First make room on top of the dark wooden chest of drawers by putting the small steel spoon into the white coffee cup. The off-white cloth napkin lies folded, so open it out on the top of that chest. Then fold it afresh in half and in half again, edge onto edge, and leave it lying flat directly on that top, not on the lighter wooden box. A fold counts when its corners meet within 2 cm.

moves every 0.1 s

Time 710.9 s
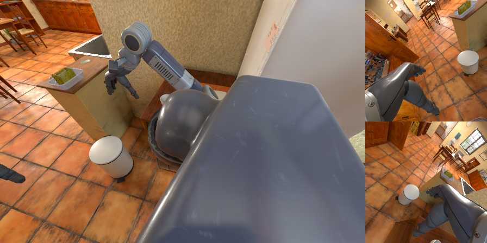C550 R439587360500600500404500527096t515488623i521606624m504606625r487607622l472604602e521588351 L401571277500600500596500474096t515512623i521394624m504394625r487393622l472396602e404532195

R501499498 L501499498
R502500500500502500500
R505500503501504500500
R509501506501508501500
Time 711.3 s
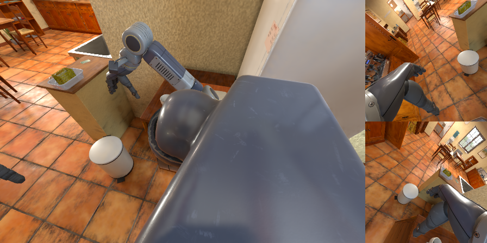C550 R440587362500600501405500531096t515488623i521606624m504606625r487607622l472604602e521588351 L401571277500600500596500473096t515512623i521394624m504394625r487393622l472396602e404532195

R513503510501512501500
R516504514501515501500
R517505515501516501500
R518505515501517500500
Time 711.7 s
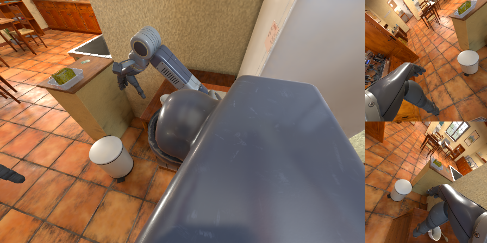C550 R446589368499600502414498552096t515488623i521606624m504606625r487607622l472604602e526591348 L401571277500600500596500473096t515512623i521394624m504394625r487393622l472396602e404532195

R517505515501517500500
R517504515501517501500e511502494
R517504515501517501500
R517504515502516501500
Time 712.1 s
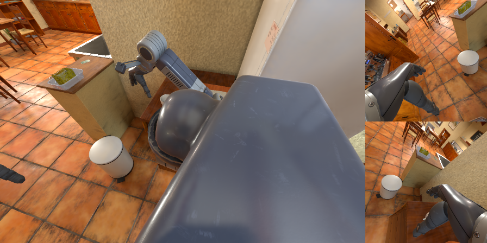C550 R453592376498600503431496572096t515488623i521606624m504606625r487607622l472604602e530592345 L401571277500600500596500474096t515512623i521394624m504394625r487393622l472396602e404532195

R517505514502516500500
R517505515501517500500
R518505515501517501500
R518505515501517501500
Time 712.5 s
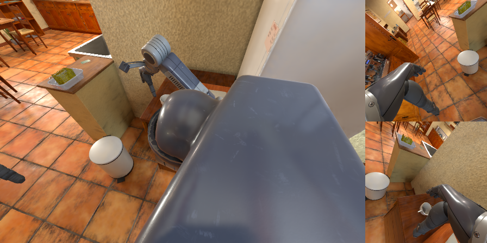C550 R461594383498600505451494587096t515488623i521606624m504606625r487607622l472604602e533595343 L401571277500600500596500473096t515512623i521394624m504394625r487393622l472396602e404532195

R517505515501517500500e504500498
R517504515501517500500e504499499
R517504515502516501500e503501498
R517505515502516501500
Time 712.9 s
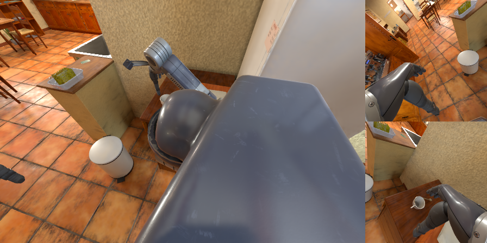C550 R468597391499600507475493597096t515488623i521606624m504606625r487607622l472604602e534595342 L401571277500600500596500473096t515512623i521394624m504394625r487393622l472396602e404532195

R517504515501517500500
R515504513501516500500
R513503511501513501500
R510502508501509501500
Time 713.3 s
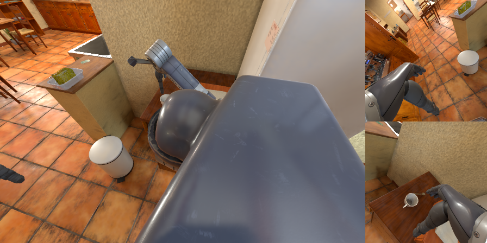C550 R474598397499600508497491600096t515488623i521606624m504606625r487607622l472604602e534596341 L401571277500600500596500473096t515512623i521394624m504394625r487393622l472396602e404532195

R507501504501506500500
hold
R501500499500501500500
hold
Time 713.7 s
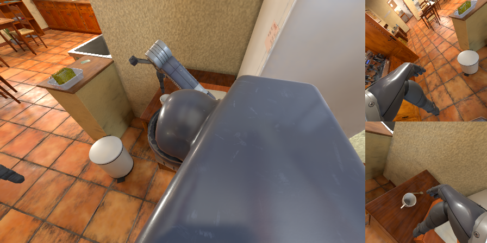C550 R475599398500600509501491600096t515488623i521606624m504606625r487607622l472604602e534596341 L401571277500600500596500473096t515512623i521394624m504394625r487393622l472396602e404532195

R501499499
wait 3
R501498497
hold
R502498498
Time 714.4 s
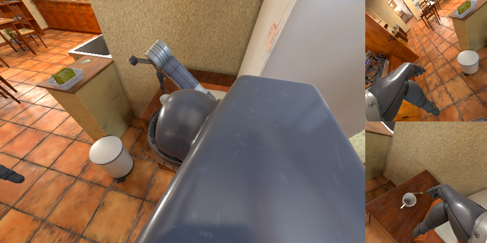C550 R475599397500600509501491600096t515488623i521606624m504606625r487607622l472604602e534596341 L401571277500600500596500473096t515512623i521394624m504394625r487393622l472396602e404532195

hold
hold
hold
Ri499500500m500493500r500499500
Ri497500500m500467494r500480501l501492504
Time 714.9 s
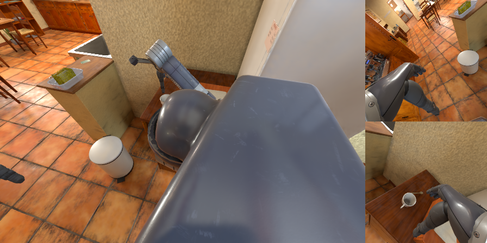C550 R476599398500600509501491600096t515488623i521606624m504605625r487606622l472604602e534596341 L401571277500600500596500473096t515512623i521394624m504394625r487393622l472396602e404532195

Ri495500500m501445473r501448487l503463506
Ri495500500m502449457r502438457l507439486
Rm502473461r502459447l506447460
Rm501492478r502486461l505474456
